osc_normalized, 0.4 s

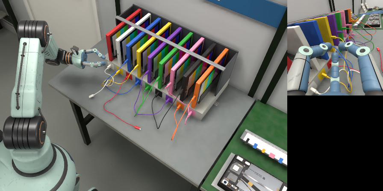R 490 129 191, 50 -87 2, -65 -38 -66, 17, tips 0 -17 146, 14 9 147, -15 8 146. Base. Camera -179 -655 1205, 48 38 -79, 61 -79 -1

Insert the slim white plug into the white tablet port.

[-0.089, 0.032, 0.010, 0.237, -0.309, -0.243, 0.75, 0.000, 0.000, 0.000, 0.000, 0.000, 0.000, 0.000, 0.000, 0.000, 0.000, 0.000, 0.000]
